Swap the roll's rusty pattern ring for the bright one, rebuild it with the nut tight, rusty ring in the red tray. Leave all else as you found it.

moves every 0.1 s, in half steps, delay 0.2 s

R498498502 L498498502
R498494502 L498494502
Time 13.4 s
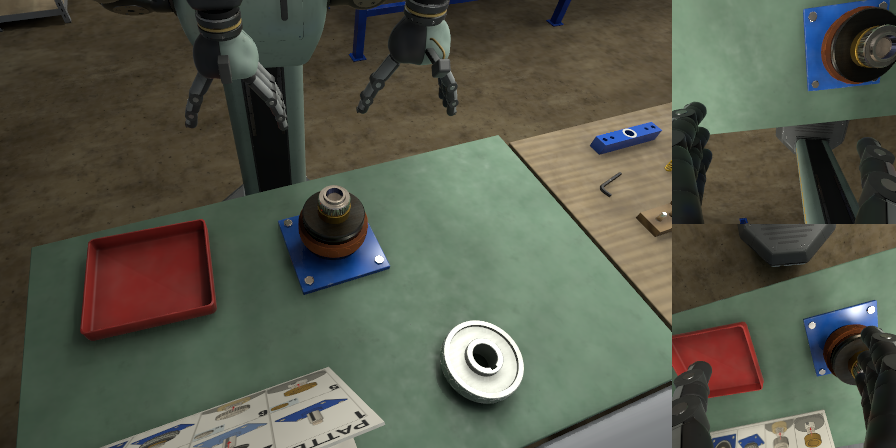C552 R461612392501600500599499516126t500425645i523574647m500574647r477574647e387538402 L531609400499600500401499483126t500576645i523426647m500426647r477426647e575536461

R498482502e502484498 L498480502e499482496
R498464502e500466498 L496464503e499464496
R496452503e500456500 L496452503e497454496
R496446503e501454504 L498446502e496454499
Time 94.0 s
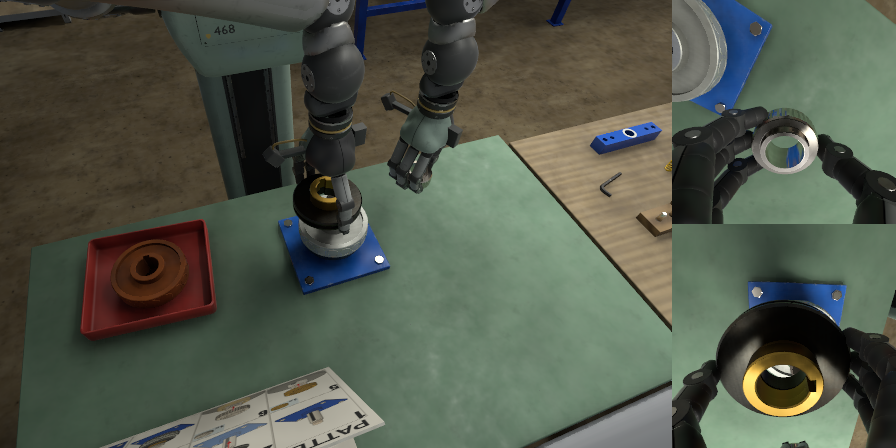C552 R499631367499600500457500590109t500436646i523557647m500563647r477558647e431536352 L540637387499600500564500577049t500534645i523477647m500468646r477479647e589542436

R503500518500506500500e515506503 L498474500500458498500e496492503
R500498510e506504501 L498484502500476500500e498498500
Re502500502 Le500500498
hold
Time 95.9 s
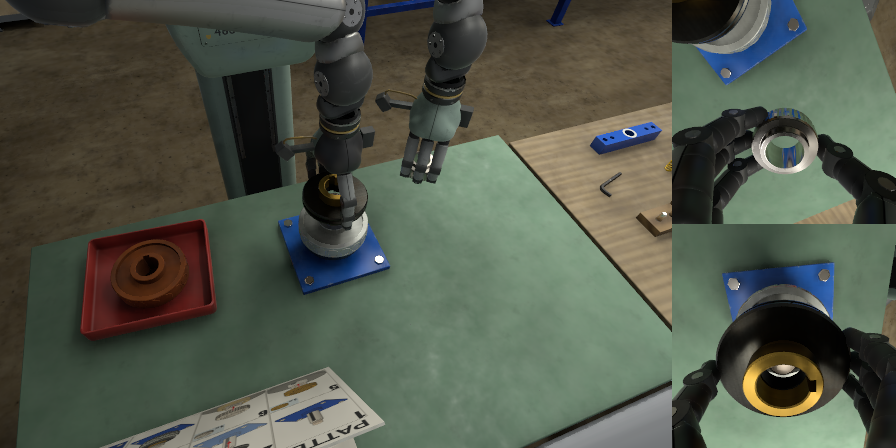C552 R502638373499600500466500594109t500436646i523557647m500563647r477558647e436541352 L540631386499600500527500596049t500534645i523477647m500468646r477479647e588538438

R496516503e506512499
R497516505e506512499
R499514504e505514497
R499514504e505514497
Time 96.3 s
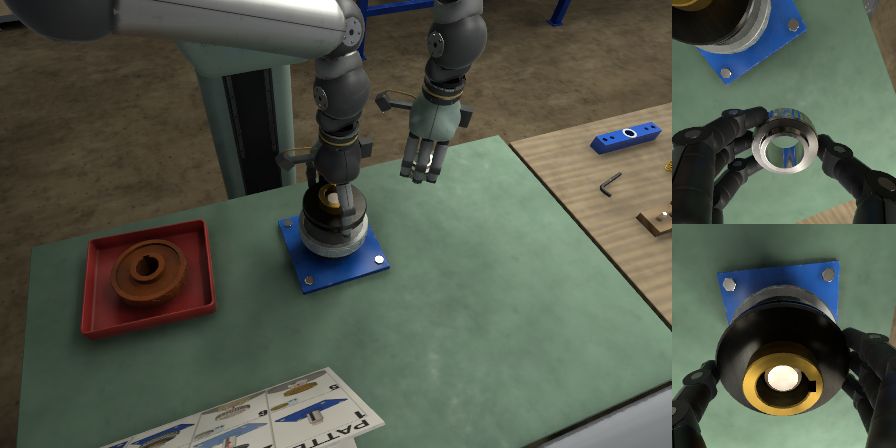C552 R502644373499600500466500594109t500435645i523556646m500562647r477558647e437544351 L540631386499600500527500596049t500534645i523477647m500468646r477479647e588538438

R499514504e506512499
R499506504e504508499
Re502502502
hold
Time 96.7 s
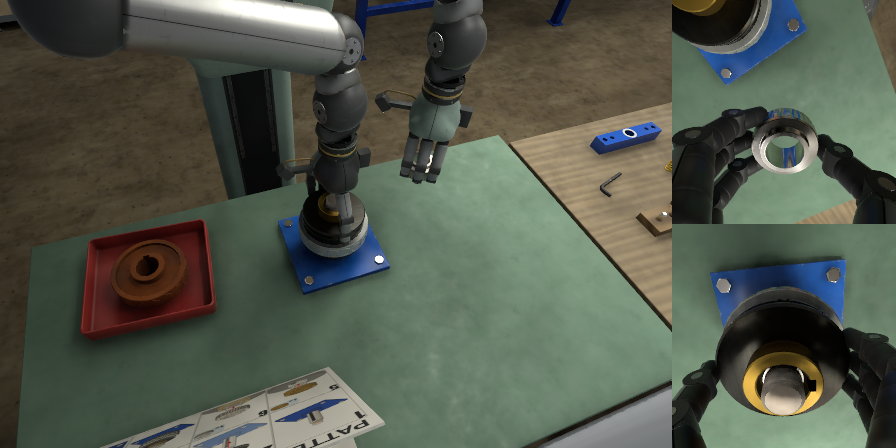C552 R502649373499600500466500594109t500435645i523556646m500562647r477558647e438547351 L540631386499600500527500596049t500534645i523477647m500468646r477479647e588538438

hold
R499500504t500517502i500490501m500492501r500490501
R499498504t500499500i500499500m500499500r500500501
R499494504i500501500m500501500r500501500 L498496500
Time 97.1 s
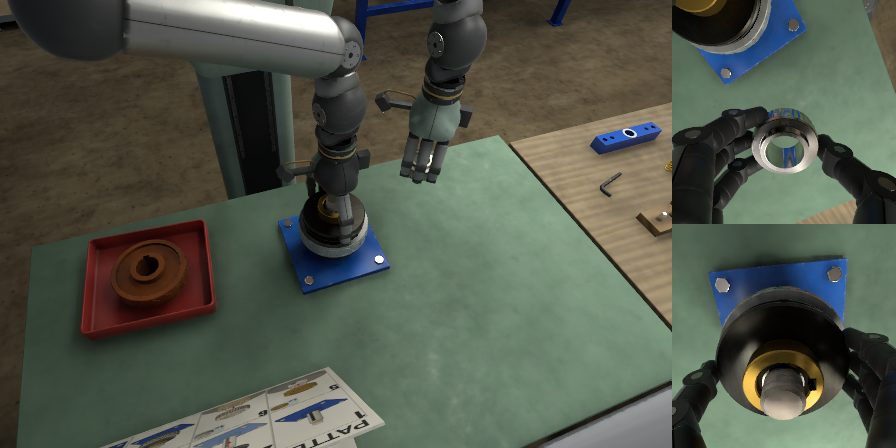C552 R502650373500600500466500594109t500435645i523556647m500562647r477558647e438548350 L540631386499600500527500596049t500534645i523477647m500468646r477479647e588538438

R499490504i500501500m500501500r500501500
R498480502t500501500i500501500m500501500r500501500
R496470501t500500501i500501500m500501500r500502500e495478507
R490466500t500496500i500505500m500505500r500505500
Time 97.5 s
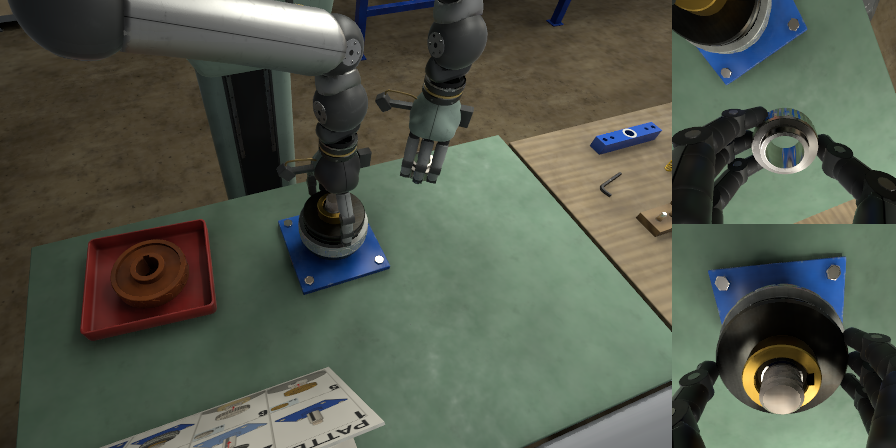C552 R502648373500600500466500594114t500432645i523558646m500564647r477559647e438547350 L540631386499600500527500596049t500534645i523477647m500468646r477479647e588538438

R483468497t500494500i500510500m500508500r500510500 L494496501
R469476490t500492500i500513501m500512498r500512500 L483496497
R456484482t500492498i500511499m500513495r500512498 L470496492
R436486476t500493498i500510498r500509498 L454496485
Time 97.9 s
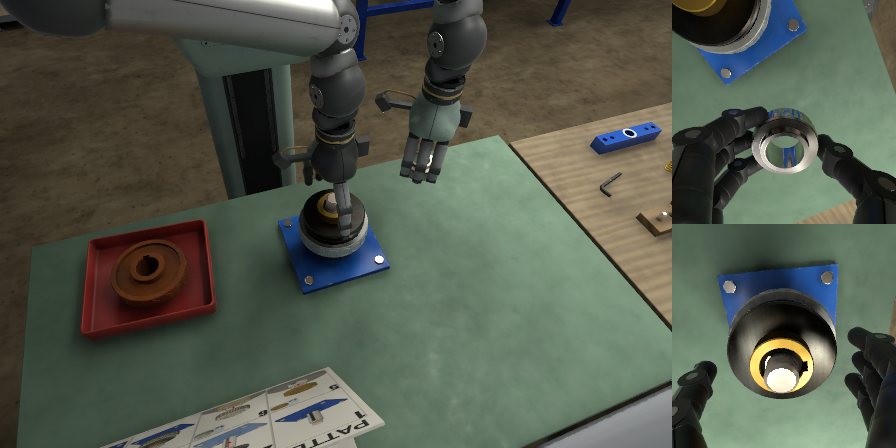C552 R500642372500600500466500594124t500428645i523565647m500570647r477566647e436543351 L540631386499600500527500596049t500534645i523477647m500468646r477479647e587538438

R421484471r500506498 L441496481
R410484467i500505498m500501499e411486485 L430498477e457484439
R407484465m500499501e404488490 L421498473e448484433
R407486465m500498502e403494495 L417498472e444490432
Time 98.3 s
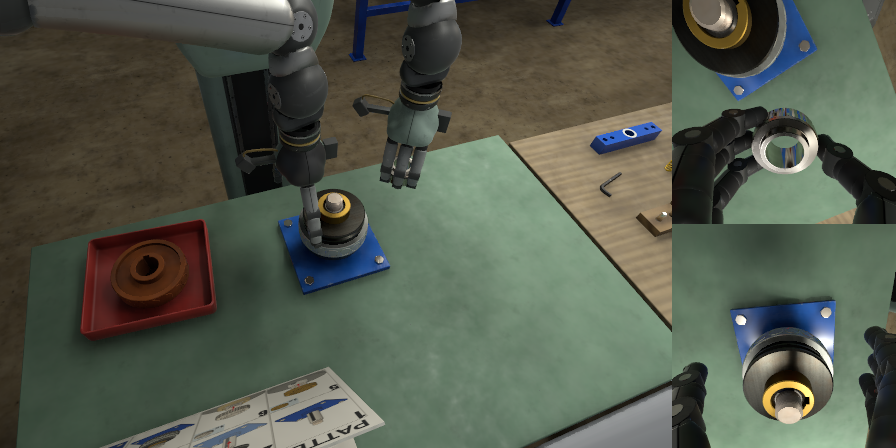C552 R486639366500600500466500594126t500421643i523576645m500581643r477577645e422540348 L529631382499600500527500596049t500534645i523477647m500468646r477479647e583536430

R407488465m500498502e402498501 L417500474e442496434
R407488465m500498501e401500505 L424500476e444496442
R410486467e403498513 L433500479e448498451
R417488470e415486523 L446500482
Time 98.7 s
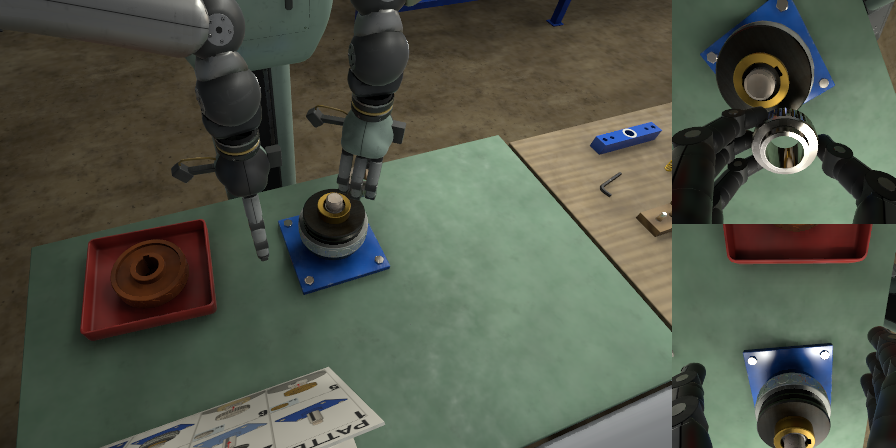C552 R465636358500600500466500594126t500420643i523578644m500579644r477578645e400538347 L511632375500600501527500596049t500534645i523477647m500468646r477479647e571533415

R427490474e430484526 L461500489
R445492480e447494519 L487500496
R463494487 L507500503
R483496495
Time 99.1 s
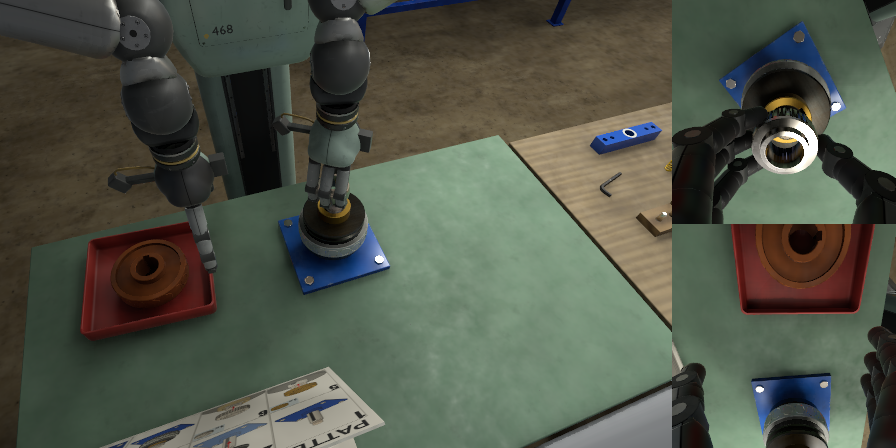C552 R447634351500600500466500594126t500420643i523578644m500578644r477578645e380536351 L500633371499600500527500596049t500534645i523477647m500468646r477479647e561533407

L505498505
R500498502
hold
hold
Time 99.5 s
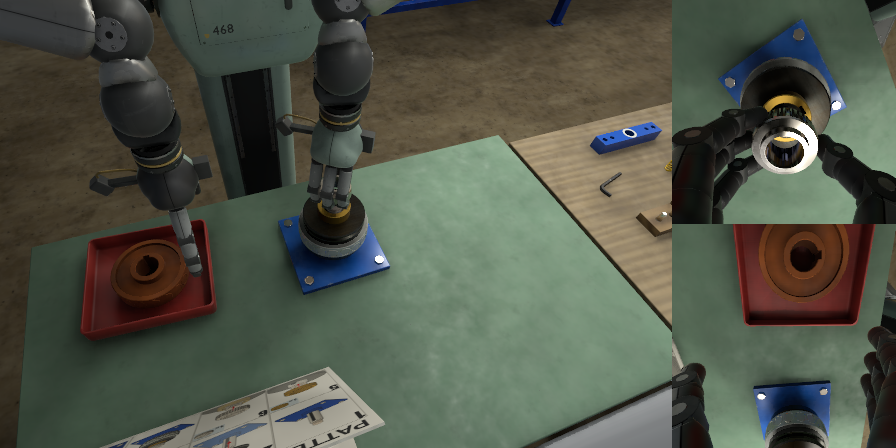C552 R444634350500600500466500594126t500420643i523578644m500578644r477578645e375537353 L502633372499600500527500596049t500534645i523477647m500468646r477479647e562533407

hold
R503498504
L503496504
hold
hold
